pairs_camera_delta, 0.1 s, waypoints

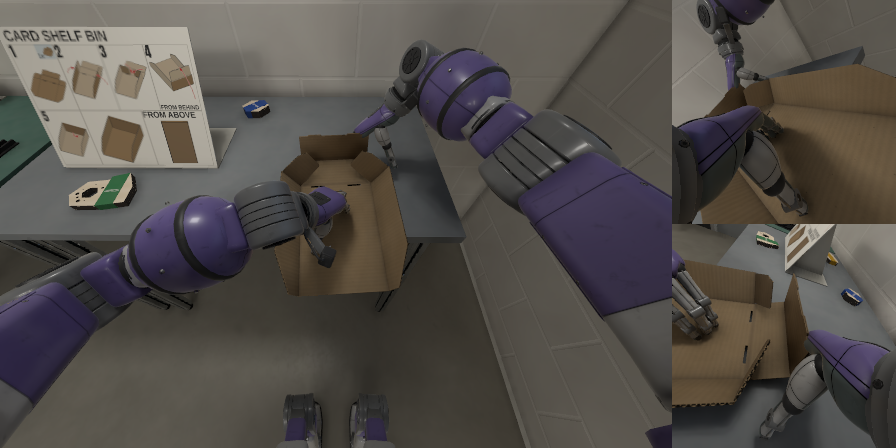R 90 -159 580, 13 75 65, -91 -17 37, 96, tips 15 -12 123, 20 106 124, 4 107 125, -12 107 122. L -12 9 484, 1 47 88, -53 75 -40, 96, tips 15 12 122, 21 -106 124, 4 -108 124, -12 -107 122. Base. Head 0 55. Camera 1276, 0 -58 -82

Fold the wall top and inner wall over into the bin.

R: position x=+0 y=+2 z=-3 rotation rx=+0.1 ry=-0.5 rz=-0.4 thumb thumb_x=+0 thumb_y=+0 thumb_z=-1 index index_x=+1 index_y=+2 index_z=-1 middle middle_x=+0 middle_y=+0 middle_z=+1 ring ring_x=+0 ring_y=+0 ring_z=+0 | L: position x=+0 y=+6 z=+10 rotation rx=-6.1 ry=+0.1 rz=+0.0 grip=-7 thumb thumb_x=+1 thumb_y=-5 thumb_z=+1 index index_x=+0 index_y=+0 index_z=+0 middle middle_x=+1 middle_y=-1 middle_z=+2 ring ring_x=+0 ring_y=+0 ring_z=+0 | base forward=+0 left=+0 turn_left=+0.0 | head pan=+0.0 tilt=-0.4
